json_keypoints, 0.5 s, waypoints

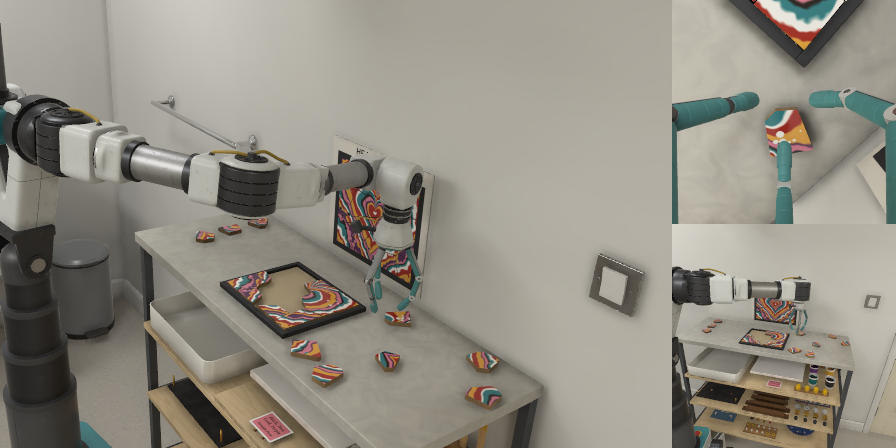R 533 -602 44, -1 4 -100, 100 3 -1, 55, tips 0 -33 199, 29 17 199, -29 17 199. Base. Camera -549 -1445 792, 68 63 -38, 70 -72 6
{"arm": {"points": [533.2, -606.4, 163.8, 495.2, -602.9, 44.1, 569.8, -600.9, 43.7], "thumb": [0.0, -33.4, 199.4], "index": [29.3, 16.7, 199.3], "middle": [-29.1, 17.2, 199.4]}, "base": [0.0, 0.0, 0.000]}

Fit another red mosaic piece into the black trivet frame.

{"arm": {"points": [555.3, -632.2, 163.8, 518.8, -641.2, 43.9, 590.8, -622.7, 43.6], "index": [29.2, 16.5, 199.3], "middle": [-29.3, 17.1, 199.4]}, "base": [0.1, -0.1, 0.000]}
